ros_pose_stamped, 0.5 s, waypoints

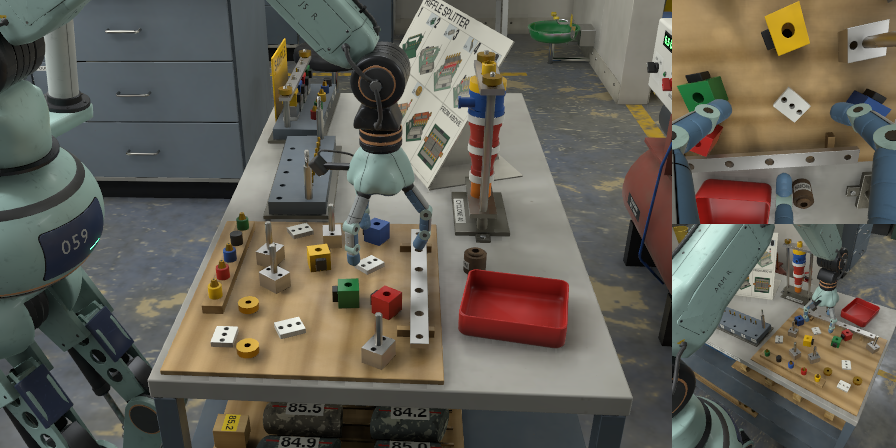R 543 97 66, -1 1 -100, 30 95 0, 101, tips 0 -63 147, 49 28 147, -49 28 147. Base. Camera 861 -841 634, -34 81 -48, 93 37 -3
pose: {position: {x: 0.5427, y: 0.0970, z: 0.0659}, orientation: {x: -0.152, y: -0.988, z: -0.002, w: 0.005}}
gripper: {position: 0.1014}
thumb: {thumb_x: 0.0000, thumb_y: -0.0627, thumb_z: 0.1470}
index: {index_x: 0.0494, index_y: 0.0284, index_z: 0.1468}
middle: {middle_x: -0.0489, middle_y: 0.0282, middle_z: 0.1468}
base: {forward: 0.0000, left: 0.0000, turn_left: 0.000}

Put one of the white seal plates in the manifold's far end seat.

pose: {position: {x: 0.5368, y: 0.0977, z: 0.0628}, orientation: {x: -0.110, y: -0.994, z: -0.002, w: 0.005}}
gripper: {position: 0.0634}
thumb: {thumb_x: 0.0000, thumb_y: -0.0463, thumb_z: 0.1460}
index: {index_x: 0.0303, index_y: 0.0171, index_z: 0.1353}
middle: {middle_x: -0.0298, middle_y: 0.0170, middle_z: 0.1343}
base: {forward: -0.0003, left: -0.0002, turn_left: 0.000}
